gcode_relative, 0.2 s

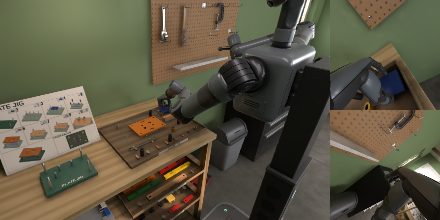R 474 -470 305, -5 -36 -93, 49 -82 29, 96, tips 17 -13 122, 29 106 123, 6 107 125, -18 107 121. L 654 8 23, -2 0 -100, -100 -7 2, 33, tips 15 -11 124, 26 -76 125, 6 -44 67, -13 -41 58. Base. Camera -226 828 687, 64 -59 -49, -67 -74 1

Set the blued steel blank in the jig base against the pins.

T2 G91 G1 X-0.4 Y1.2 Z16.6 A0.0 B0.0 C0.0 S17.7
T2 M100 (middle) 0.0 0.0 -1.5
